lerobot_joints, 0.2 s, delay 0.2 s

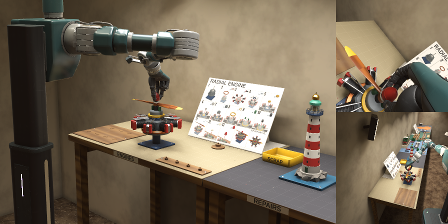R joints 86 71 -101 129 -134 61 -114, 466 -200 1018, -1 0 -100, 100 10 -1, 22, tips 14 29 124, 24 66 125, 6 66 125, -10 43 56, -22 42 51. Torso joints 791. Base. Camera -1374 -1299 1433, 85 48 -22, 49 -87 0
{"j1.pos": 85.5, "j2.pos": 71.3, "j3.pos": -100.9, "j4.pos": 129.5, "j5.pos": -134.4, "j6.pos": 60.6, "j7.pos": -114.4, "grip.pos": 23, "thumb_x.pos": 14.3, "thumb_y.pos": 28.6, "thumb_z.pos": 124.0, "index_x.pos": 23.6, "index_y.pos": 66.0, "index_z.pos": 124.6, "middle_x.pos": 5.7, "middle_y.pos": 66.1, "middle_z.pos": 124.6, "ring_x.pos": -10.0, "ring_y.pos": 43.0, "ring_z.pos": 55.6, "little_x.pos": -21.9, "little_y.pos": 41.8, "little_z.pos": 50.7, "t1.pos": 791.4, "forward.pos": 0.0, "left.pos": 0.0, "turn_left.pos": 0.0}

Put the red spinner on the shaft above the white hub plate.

{"j1.pos": 83.0, "j2.pos": 57.4, "j3.pos": -98.1, "j4.pos": 128.4, "j5.pos": -136.4, "j6.pos": 94.5, "j7.pos": -70.1, "grip.pos": 8, "thumb_x.pos": 16.7, "thumb_y.pos": 45.6, "thumb_z.pos": 119.0, "index_x.pos": 22.7, "index_y.pos": 58.0, "index_z.pos": 122.1, "middle_x.pos": 5.7, "middle_y.pos": 58.6, "middle_z.pos": 122.0, "ring_x.pos": -10.2, "ring_y.pos": 43.3, "ring_z.pos": 55.4, "little_x.pos": -21.5, "little_y.pos": 41.8, "little_z.pos": 50.7, "t1.pos": 792.0, "forward.pos": 0.0, "left.pos": -0.1, "turn_left.pos": 0.0}
